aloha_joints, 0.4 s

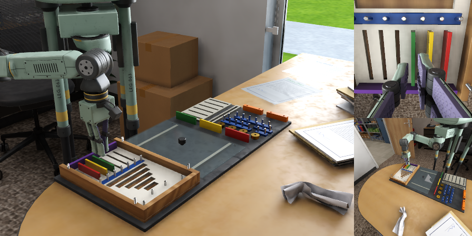R joints 60 100 -77 117 -74 97 21, 642 0 92, -1 0 -100, 62 -78 -1, 12. Torso joints 529. Base. Camera 1732 -3 668, -89 18 -42, 21 98 -1
[1.049, 1.752, -1.340, 2.041, -1.294, 1.690, 0.362, 0.10, 0.529, 0.000, 0.000, 0.000]

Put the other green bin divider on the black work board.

[1.049, 1.743, -1.357, 2.052, -1.315, 1.679, 0.367, 0.10, 0.529, 0.000, 0.000, 0.000]
